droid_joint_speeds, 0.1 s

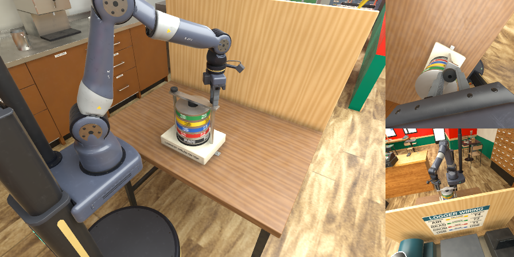R joints 32 28 82 0 70 -166, 443 -239 278, -1 0 -100, -71 -70 0, 31. Torso joints 556. Base. Camera -225 -607 758, 63 45 -63, 57 -82 -1

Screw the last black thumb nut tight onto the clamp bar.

[0.00, 0.00, 0.00, 0.00, 0.00, 0.00, 1.00, 0.000, 0.000, 0.000, 0.00]
